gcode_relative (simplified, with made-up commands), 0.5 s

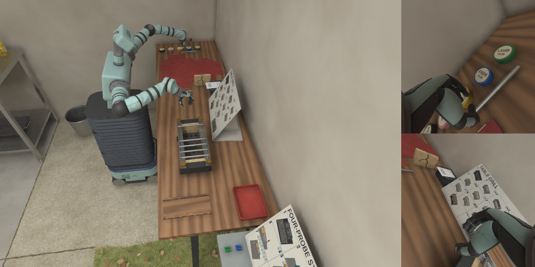R 489 -353 1050, 0 0 -100, 96 28 0, 33, tips 13 17 105, 20 62 105, 5 62 106. L 543 652 905, -1 0 -100, 1 -100 0, 10, tips 14 -23 90, 15 -56 92, 5 -36 62. Base. Camera 431 -1557 2026, 9 69 -72, 99 -12 0

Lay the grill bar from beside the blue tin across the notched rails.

T1 G91 G1 X-0.4 Y0.3 Z0.3 A0.0 B0.0 C0.0 S32.2
T2 G91 G1 X12.5 Y1.4 Z-17.1 A0.0 B0.0 C0.0 S10.0
